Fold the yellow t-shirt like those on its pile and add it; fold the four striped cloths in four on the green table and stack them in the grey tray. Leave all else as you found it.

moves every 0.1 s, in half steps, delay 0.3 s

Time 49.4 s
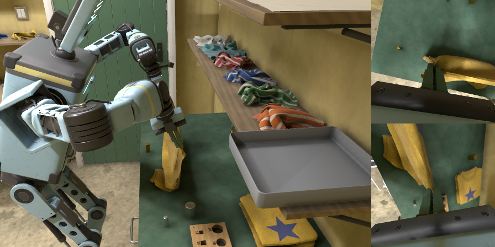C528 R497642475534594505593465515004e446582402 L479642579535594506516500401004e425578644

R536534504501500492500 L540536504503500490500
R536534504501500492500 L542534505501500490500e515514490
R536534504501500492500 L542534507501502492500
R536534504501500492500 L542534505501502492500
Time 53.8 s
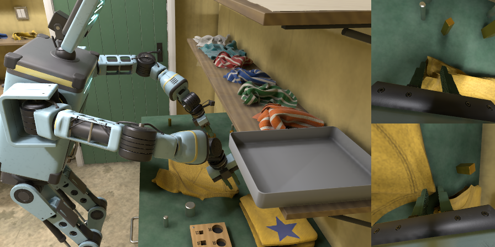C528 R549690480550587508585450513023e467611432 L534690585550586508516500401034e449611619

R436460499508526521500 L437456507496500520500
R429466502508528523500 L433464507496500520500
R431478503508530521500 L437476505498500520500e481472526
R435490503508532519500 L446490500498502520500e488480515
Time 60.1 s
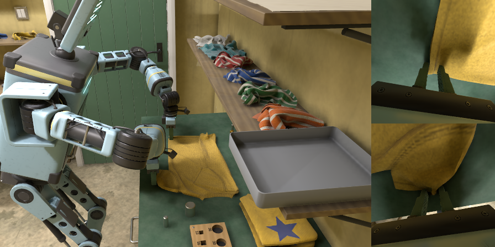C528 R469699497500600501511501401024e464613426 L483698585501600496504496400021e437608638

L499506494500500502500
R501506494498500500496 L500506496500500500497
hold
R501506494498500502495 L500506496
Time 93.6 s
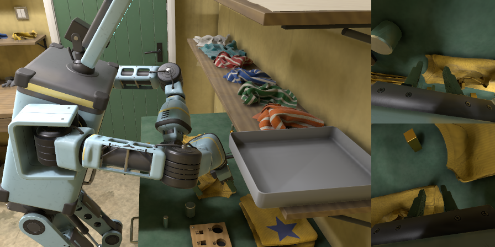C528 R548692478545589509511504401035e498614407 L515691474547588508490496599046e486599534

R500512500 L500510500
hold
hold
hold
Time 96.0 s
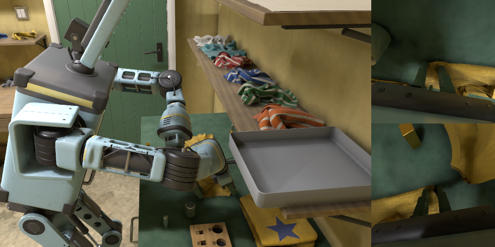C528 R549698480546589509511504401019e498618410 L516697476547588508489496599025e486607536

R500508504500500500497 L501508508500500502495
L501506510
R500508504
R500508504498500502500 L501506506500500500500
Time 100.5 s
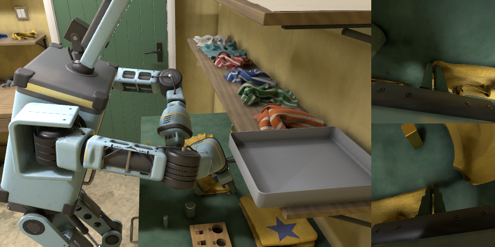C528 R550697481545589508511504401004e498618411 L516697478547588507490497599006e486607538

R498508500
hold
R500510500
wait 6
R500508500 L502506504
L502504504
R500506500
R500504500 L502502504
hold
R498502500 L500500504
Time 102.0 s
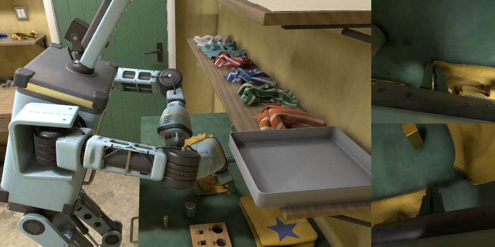C528 R550697481545589508511504401003e498618411 L516697478547588508490497599006e486606538

hold
R500504498 L502502502502500500495
hold
L500502500500500500500
hold
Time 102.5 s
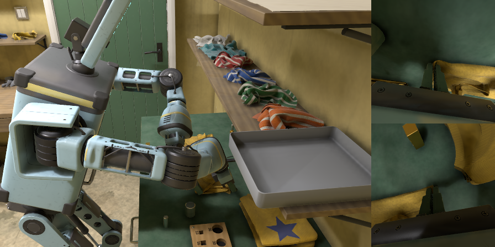C528 R550697482545589508511504401003e498618411 L516697479547588508490497599005e486606539

hold
R498496498500500498500 L498494500498500500500
R498486500499500494500 L496486500498500498500
R498474502497502492500 L494476501496500496500
R496466504495502489500 L494468501495500493500
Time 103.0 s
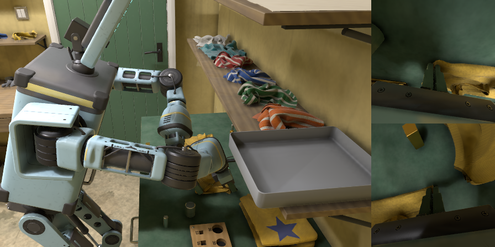C528 R550697481545589509511504401003e498618411 L516697479547588508490496599003e486606538

R495464506497500488500 L493466505497500492500
R497466510499500488500 L493466507499500492500
R497466512499500488500 L493468511499500494500
R496466516501500488500e503480508 L494468515501500494500
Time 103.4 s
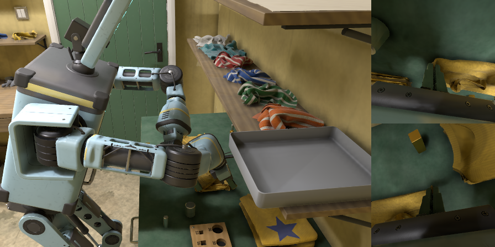C528 R549692482550586506511501401003e498615410 L515692479550587506489499599003e486603541

R496468520501500488500 L494468519501500494500
R496472520501500490500 L494470519501500494500
R498480518501500492500 L494478517501500494500
R501486514501500494500 L497484512
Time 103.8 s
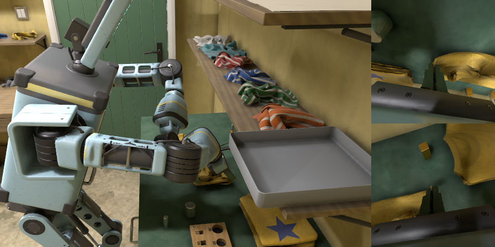C528 R548684484558581507511500401003e499612411 L514684481555584506490500599003e486597544

R499492506 L499494506
R500498502500500498500
hold
hold
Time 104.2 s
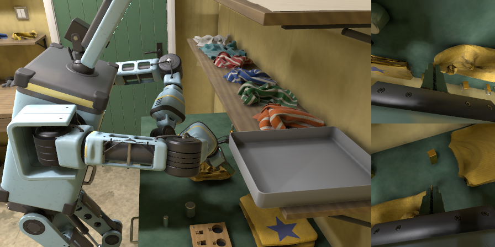C528 R548679488563577507511500401003e499610413 L512679485558581506490500599003e486593547

R500500500 L498500500
hold
hold
hold
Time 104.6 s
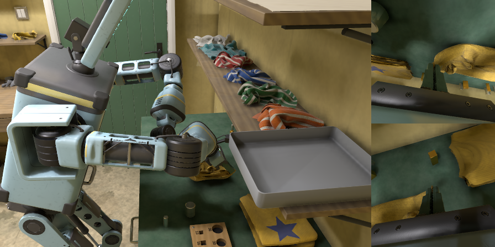C528 R548679488564577507511500401003e499610413 L513679485558581506490500599003e486593547

hold
B500502500
B500505500
B500509500
B500514500
B500518500
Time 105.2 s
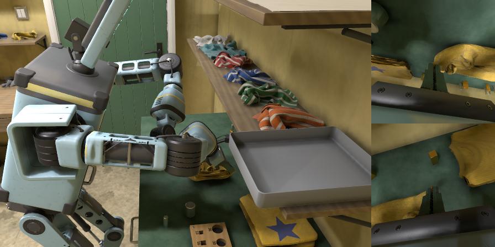C528 R548679489564577507511500401003e499610414 L512679486558581506490500599003e486593547

B500521500
B500524500
B500527501
B500529501
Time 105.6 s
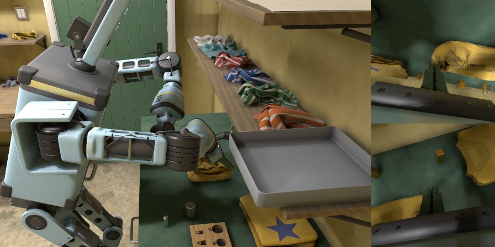C528 R547679495564577507511500401003e499610419 L512679492558581506490500599003e485593553

B500532500
B500534500
B500536500
B500537500
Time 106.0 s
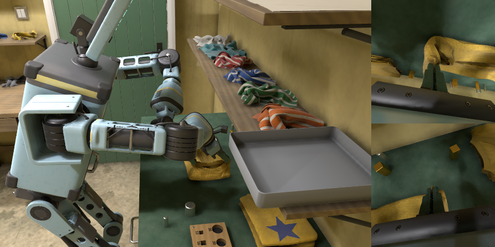C528 R546679508564577507511500401003e497610431 L510679505558581506489500599003e484593565

B500537500
B500537501
B500538501
B500537500
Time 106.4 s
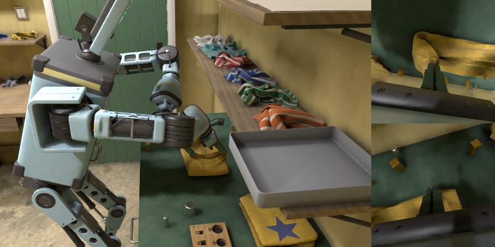C528 R544679524564577507511500401003e496610446 L509679520558581506489500599003e482593580

B500536500
B500535500
B500533500
B500530500
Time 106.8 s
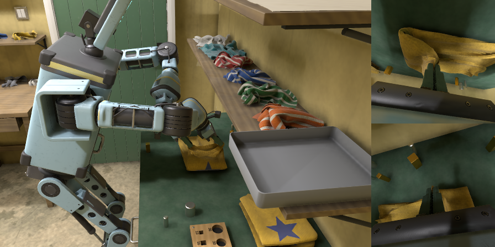C528 R542679540564577507511500401003e494610463 L507679537558581506489500599003e480593597

B500528501
B500525501
B500522500
B500518500
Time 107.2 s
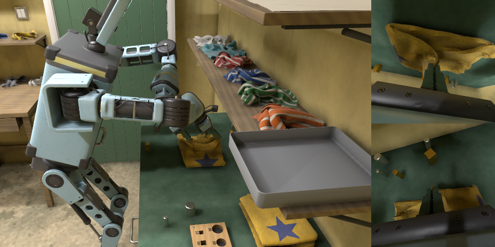C528 R541679555564577507511500401003e493610478 L505679551558581506489500599003e479593611

B500514500
B500511500
B500507500
hold
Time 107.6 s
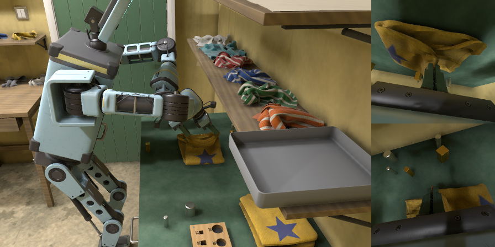C528 R540679564564577507511500401003e492610488 L504679561558581506489500599003e478593621

hold
hold
hold
hold
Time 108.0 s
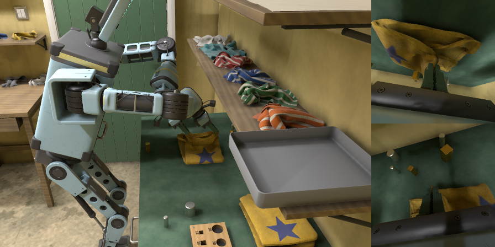C528 R539679566564577507511500401003e491610491 L504679563558581506489500599003e477593625

R500502504498500502500 L500502504498500500500
R499504506494500501500 L497504506494500501500
R499506510492502503500 L497508512492500503500
R496510514487502505500 L494510515490500503500
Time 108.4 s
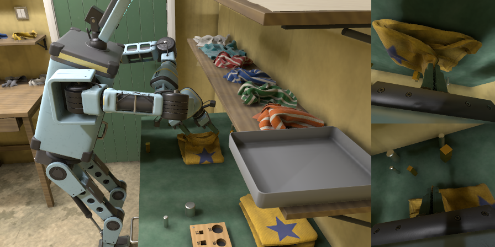C528 R539679566564577507511500401003e491610491 L504679563558581506489500599003e477593624

R496512520485500504500 L494512519486502502500
R496514522483502506500 L492514519484502502500
R496516520481502506500 L494516521482500502500
R496518520481502506500 L494518521481500504500
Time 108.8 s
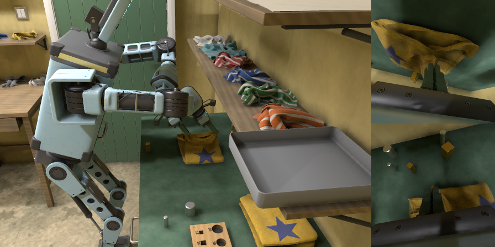C528 R539681569561579501511493401003e491610496 L503680565557582500489507599003e477594629

R496518520481502506500 L494518521483502504500
R496516520483502506500 L496518520484502502500
R496516520483502506500 L494518519483502504500
R498518520483502504500 L494518519483502504500
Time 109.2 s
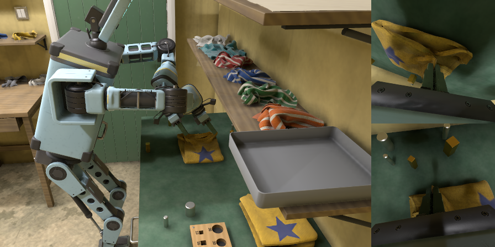C528 R538684573557581489510480403003e490612507 L502684570555583489490520597003e475598641

R496520520483502504500 L496520520484502502500
R496520518483502504500 L496520520484500502500
R498518514485502504500 L496516516486500502500
R499514512490502503500 L496514514490502503500e482522532
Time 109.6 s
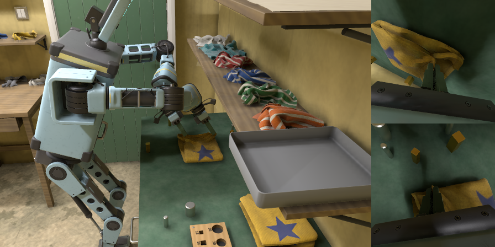C528 R537688577553582478510468406003e487615519 L501688574553582478490532594003e472603651

R499510510492500501500 L497512510492502503500e483526528
R497508506494500501500 L497510506494500501500e485526523
Le493512511
hold
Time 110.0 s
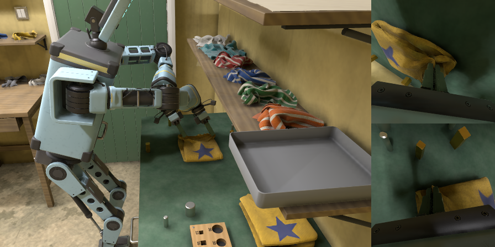C528 R536692581550581469509460409003e483619530 L500692578551581470490540591003e468608660

R502500500 L500500500
hold
hold
hold
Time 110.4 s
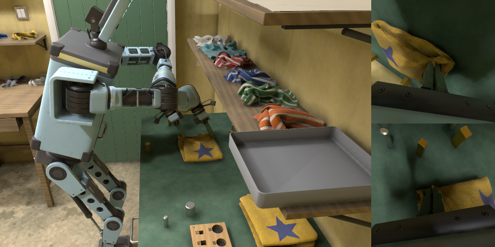C528 R536692581549581468510458410003e481620532 L500692578551580468490542590003e466611663

hold
R500500500500500500517 L500500500500500500517
hold
hold
hold
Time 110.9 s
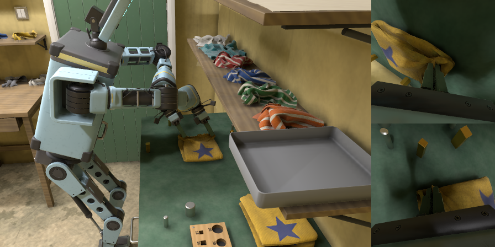C528 R536692581549581468510458410003e481620532 L500692578551580468490542590004e466611663

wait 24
R499500506504500500500 L499500506
R498500514510500501500 L498500514
R498500520514500500500 L498500522e483506528
R497500524518500500500 L499498528498502502500e472516537
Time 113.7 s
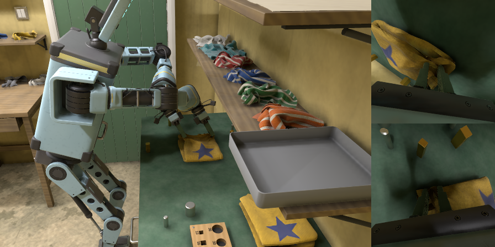C528 R536692581549581468510458410020e481620532 L500692578551580468490542590020e466611663

R497494528524498499500 L496492534
R497488530527496495503 L494484536500500500503
R496478522527498493500 L492474533504500500500
R495470510523498492504 L493464531508500501505
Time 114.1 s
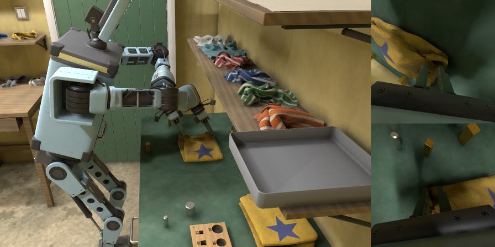C528 R535692586549584478510469405020e482620531 L500692584550580467490543590020e462613668

R493468489517498494500 L489456531518500502500
R491470471511498495503 L483456528526500503504
R491474455508500497500 L483458524530500503500
R488478446508500497500e519474436 L483462522528500503504
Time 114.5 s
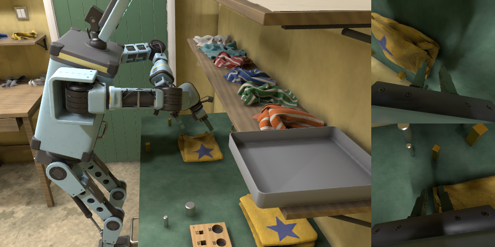C528 R534687589555584494510486401025e486616523 L498685591550582471490538592028e458607675

R488482444506500497500 L486470519528500503500e517450470
R486484444506500497503 L490480515526500503500
R486486444 L497488510516500502500
R486488442502500502500 L499496506508500501500
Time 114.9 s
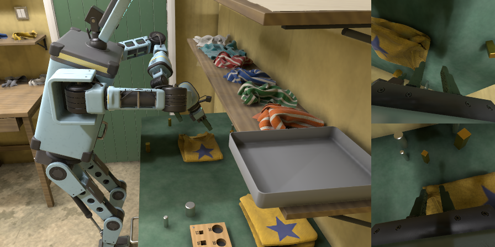C528 R532681579558582500511493401028e490611509 L494677597548587489490518598036e460596672

R486488444 L499498506504500498500
R484490442502500504503 L500498504502500498500
R484490442 L500498504502500498500
R484490442e492482443 L502498504504500500500
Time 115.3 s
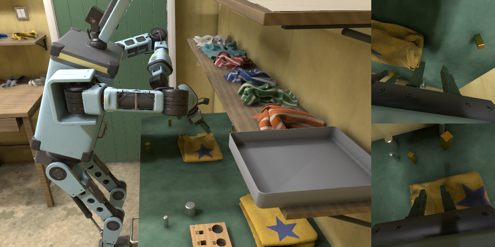C528 R529678567558581503511496401031e492608495 L493674599548588498490507599036e462590668

R484492442502500502500e490482443 L502498504504500500500
R484492442502500504500 L502498502502500498503
R482494442 L502500502502500498500
R484492442502500502504 L504498502
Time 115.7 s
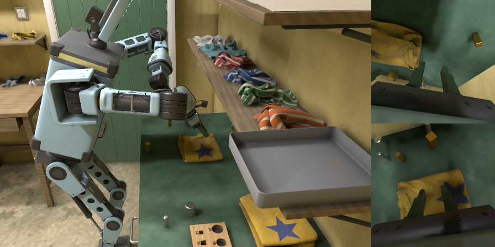C528 R525676554557582504511497401034e490605481 L494674600548588500490505599036e462589667

R484496442502500504500 L504498502504500500500
R484496442e478490447 L504498502
R484496442e476486447 L504500500502500498500
R484498444502500502500 L504500502502498498500
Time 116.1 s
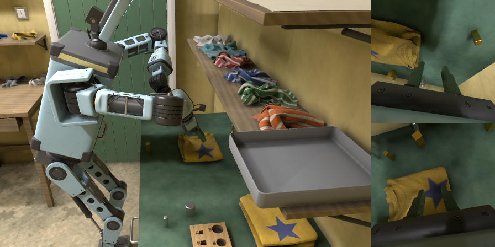C528 R522674541555583505511499401038e487603468 L494674600549587502490504599039e462589667

R485500452 L504500502
R488500458 L506498501502500500500
R491500469500500502500 L504500500
R494498479 L502500500502500498500
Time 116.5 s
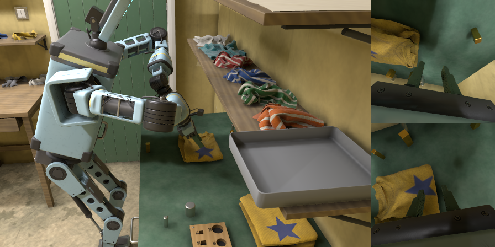C528 R518674529554584506511500401038e481601455 L495674601549587504489502599039e463588666

R497500490
hold
R500500500
hold
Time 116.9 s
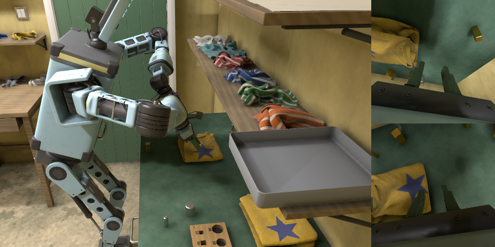C528 R517673523553585506511500401038e477601448 L496673601550587505490500599039e463588665

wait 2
L502500500498496500500
R500500500502502500503 L502498500494490499500
R500500502 L500498500490486499500
R500500502502500498500 L500498498488482499503
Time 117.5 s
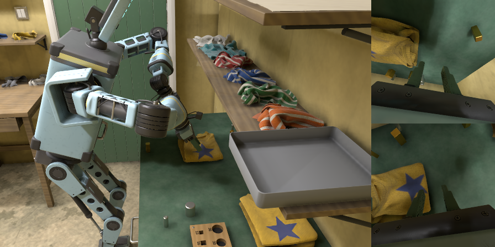C528 R517673522553585506511500401038e477601447 L496673601550587505489500599039e463588665

R500502502 L500498498484474496500
R500502502502500498500 L502496498482470496500
R500502504502500498500 L500496498480470496500
R500500502502500498500 L500496498480470496500
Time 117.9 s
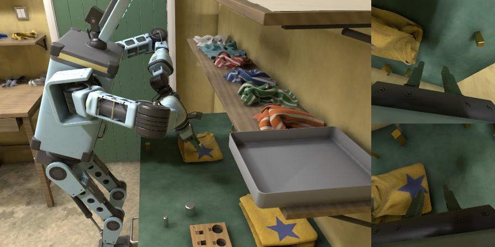C528 R517673523553584507511501401041e477601447 L496673600550586504477508597042e463590666

R500500502502500496500 L500498498482470498500e500512502
R500502502 L502498496482468496500
R500504502502500498500 L502496496480468496500
R500502504502500498500 L500496496480470496500
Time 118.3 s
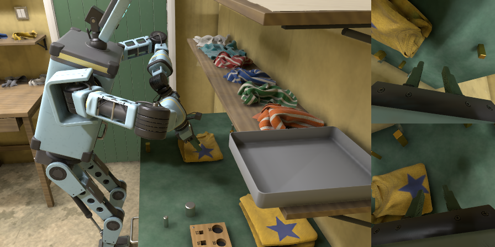C528 R517674523555583508511503401041e476602447 L496672600552586504456523587042e462594668

R500502504502500498500 L500498496482470496500
R500502504502500498500 L501500494482470496500
R500502502502500498500 L503500494480470496500
R500502504502500496500 L502498496480470496500
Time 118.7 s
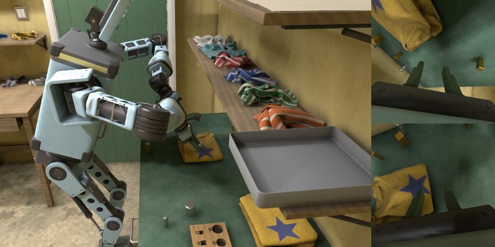C528 R516674524556582509511504401041e476603447 L496671599553585504438536570042e462597669

R500502504 L500498496480470496500e500512500
R500502504502500498500 L500500496480468498503
R500502502504502498500 L503500494482468498500
R500504502e500502500 L503500494482470496500
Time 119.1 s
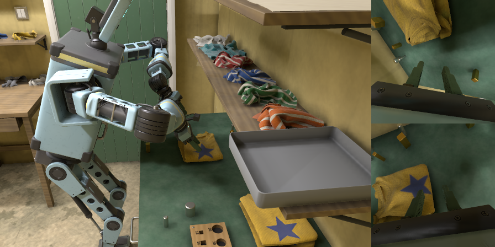C528 R516675525558581511511505401041e476604447 L497671598555584504425547547042e462602670

R502504504502500498500e502498502 L501500494482470496500
R501502506502500496500 L502500496480470496500
R500502504 L502500496480470496500
R500502504502500498500 L502500496480470496500
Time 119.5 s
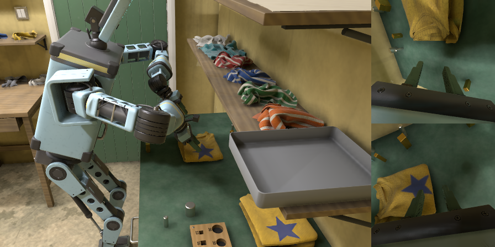C528 R516675525559580512510507401041e476605447 L497671597555583505418553521045e462605669

R500502504502500496500 L503500494480470496500
R500504504 L503500492478472496500
R500504504502500498500 L503500492478472496500
R502504504504500498500 L503502494476472495500
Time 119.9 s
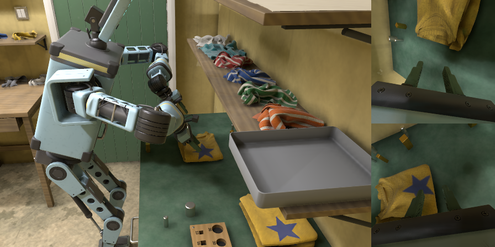C528 R517676526560579513510509401041e476606447 L497671596557582505418557493045e462610669

R502504502502500498500 L505504492476474495500
R502504502502500496500 L507506491476474495503
R500504504 L507506491476472495500e498518498
R500504504502500498500 L507506491476472495500
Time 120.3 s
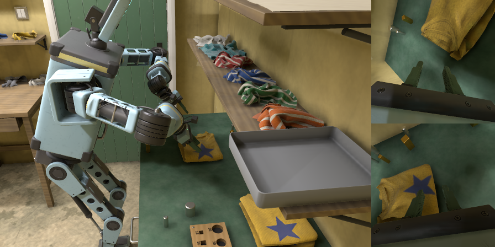C528 R517677527562577514510511401041e476607447 L498671595558581503424556466045e461615669

R502504504502500498500 L509506491476474495500
R500506504502500498503 L509508491476474495500
R499506506502500496500 L511510493476474495500
R501506506 L511512491476474495500
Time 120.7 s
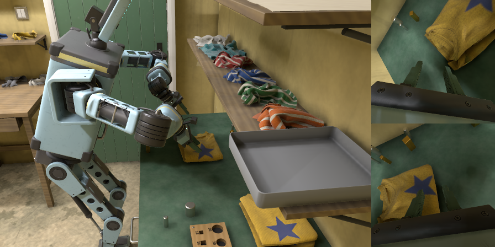C528 R517678528563576516510512401041e476608447 L500673593560580501436550442048e461620669

R502506504502502498500 L511510491476472495500
R502506504502502498500 L511510489476472495500
R502506504502500498500 L513512489476474495500
R502506504502500496500 L513512491476474495500
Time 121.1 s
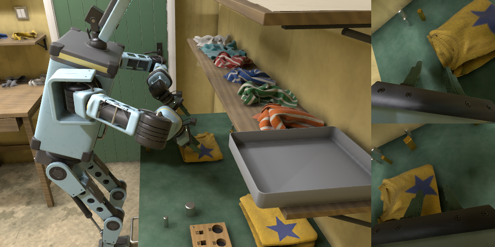C528 R517679529565574517510513401044e477610448 L502675591563578499451539422048e459626668

R501506506502500496500 L511512491476474495500
R501508506502500498500 L513514489476472495500e497524488
R502508504502500498500 L515514490476472495500
R502508504502500498500 L513514489476474495500
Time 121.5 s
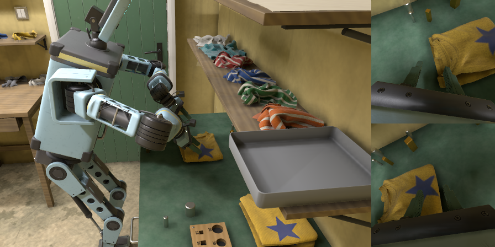C528 R517680530566573517510515402044e477612448 L505677589566575498470524408048e458633666

R501506506502500498500 L513514489476474495500
R501506506502500496500 L513514489476474495503
R500506504e504502504 L513514491480476496500e498520486
R500506502502500498500 L511510493484480496500e507500489
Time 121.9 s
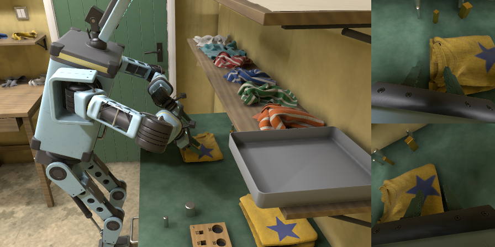C528 R518682531567571519510516402044e477614449 L508680586568573499491507401048e457639663

R502504502 L509506495488486497500e511488493
L504506496492490499500e510488497
L502504498
L502502500498500500500
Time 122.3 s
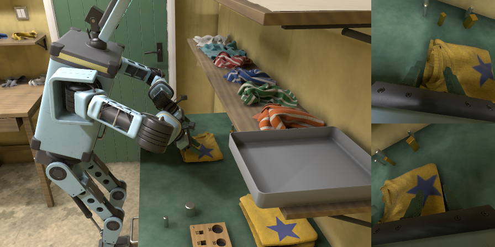C528 R518683532569570520510517402044e477615450 L511683585570571500508493401051e456642660

hold
R500500502 L498500500500500500500
hold
L500500500
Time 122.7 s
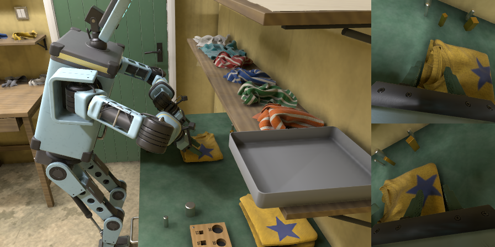C528 R518683532569570520510518402044e477615450 L511684584571571500510490401051e458641660

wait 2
R506504501 L506504501
R512508501 L512508499
R516514502 L518514500e507492495
R518520502500500500497e507504511 L522518500e511488495
